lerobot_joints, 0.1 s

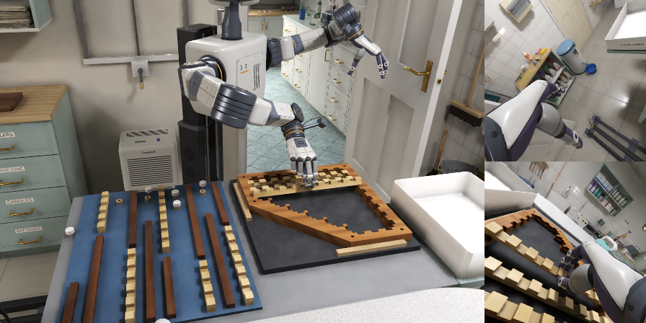R joints 98 35 -118 128 42 -110 137, 489 -210 70, 24 -22 -94, 69 -64 33, 13, tips 16 32 124, 24 59 125, 6 59 125, -10 43 56, -22 42 51. L joints 104 71 -72 129 77 -101 70, 450 299 279, 1 0 -100, -96 -30 0, 96, tips 15 12 123, 21 -106 124, 4 -106 125, -13 -107 122, -28 -104 102. Torso joints 676. Base. Camera 921 -1163 700, -51 72 -48, 81 58 1
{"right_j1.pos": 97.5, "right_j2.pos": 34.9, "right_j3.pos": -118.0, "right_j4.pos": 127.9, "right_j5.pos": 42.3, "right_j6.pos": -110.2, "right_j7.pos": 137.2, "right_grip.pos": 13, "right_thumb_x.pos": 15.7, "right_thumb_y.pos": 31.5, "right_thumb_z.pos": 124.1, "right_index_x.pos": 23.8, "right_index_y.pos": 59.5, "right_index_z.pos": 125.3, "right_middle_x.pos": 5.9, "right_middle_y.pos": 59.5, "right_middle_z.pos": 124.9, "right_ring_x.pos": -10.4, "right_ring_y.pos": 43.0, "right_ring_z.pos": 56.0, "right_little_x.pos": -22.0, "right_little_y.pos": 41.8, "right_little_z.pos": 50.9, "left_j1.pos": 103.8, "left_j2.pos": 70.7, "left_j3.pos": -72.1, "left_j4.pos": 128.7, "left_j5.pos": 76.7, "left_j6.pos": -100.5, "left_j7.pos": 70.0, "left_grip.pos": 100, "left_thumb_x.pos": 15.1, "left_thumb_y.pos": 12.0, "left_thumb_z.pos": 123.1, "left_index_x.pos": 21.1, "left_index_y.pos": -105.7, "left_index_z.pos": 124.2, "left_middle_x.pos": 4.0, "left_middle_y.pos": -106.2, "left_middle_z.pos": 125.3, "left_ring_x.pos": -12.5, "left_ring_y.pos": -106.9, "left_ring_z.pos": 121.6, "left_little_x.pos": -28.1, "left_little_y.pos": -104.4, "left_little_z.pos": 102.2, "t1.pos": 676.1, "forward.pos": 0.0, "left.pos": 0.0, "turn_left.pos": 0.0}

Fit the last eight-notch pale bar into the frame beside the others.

{"right_j1.pos": 97.1, "right_j2.pos": 34.3, "right_j3.pos": -117.8, "right_j4.pos": 127.3, "right_j5.pos": 43.0, "right_j6.pos": -110.3, "right_j7.pos": 136.7, "right_grip.pos": 0, "right_thumb_x.pos": 16.7, "right_thumb_y.pos": 47.6, "right_thumb_z.pos": 119.1, "right_index_x.pos": 21.9, "right_index_y.pos": 51.4, "right_index_z.pos": 122.3, "right_middle_x.pos": 5.8, "right_middle_y.pos": 52.5, "right_middle_z.pos": 122.0, "right_ring_x.pos": -10.8, "right_ring_y.pos": 42.6, "right_ring_z.pos": 55.6, "right_little_x.pos": -21.6, "right_little_y.pos": 41.7, "right_little_z.pos": 50.8, "left_j1.pos": 103.8, "left_j2.pos": 70.7, "left_j3.pos": -72.1, "left_j4.pos": 128.7, "left_j5.pos": 76.7, "left_j6.pos": -100.5, "left_j7.pos": 70.1, "left_grip.pos": 100, "left_thumb_x.pos": 15.1, "left_thumb_y.pos": 12.0, "left_thumb_z.pos": 123.1, "left_index_x.pos": 21.1, "left_index_y.pos": -105.7, "left_index_z.pos": 124.2, "left_middle_x.pos": 4.0, "left_middle_y.pos": -106.2, "left_middle_z.pos": 125.3, "left_ring_x.pos": -12.5, "left_ring_y.pos": -106.9, "left_ring_z.pos": 121.6, "left_little_x.pos": -28.1, "left_little_y.pos": -104.4, "left_little_z.pos": 102.2, "t1.pos": 676.2, "forward.pos": -0.2, "left.pos": -0.2, "turn_left.pos": 0.0}
